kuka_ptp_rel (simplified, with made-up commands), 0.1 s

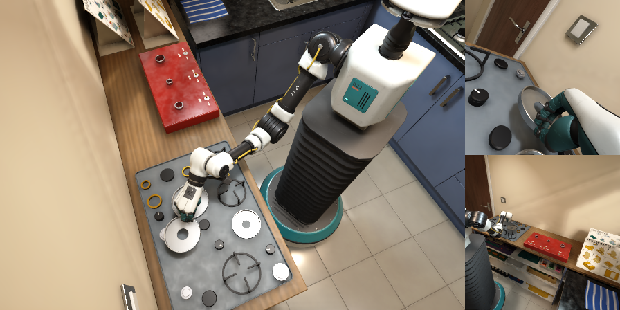R joints 36 3 76 21 -60 -22, 672 -197 990, 28 9 -95, 90 32 30, 0, tips 15 42 123, 23 52 125, 6 52 125, -10 42 57, -22 41 52. Torso joints 442. Base. Camera 780 115 1975, -35 -34 -87, -69 73 0

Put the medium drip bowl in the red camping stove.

PTP_REL {A1 -2.84, A2 0.68, A3 4.31, A4 -3.09, A5 -0.26, A6 4.57}
GRIP(0.5)
SET_thumb({thumb_x 1.0, thumb_y 1.6, thumb_z -2.5})
SET_index({index_x -0.2, index_y -0.9, index_z -1.0})
SET_middle({middle_x -0.5, middle_y -1.0, middle_z -1.5})
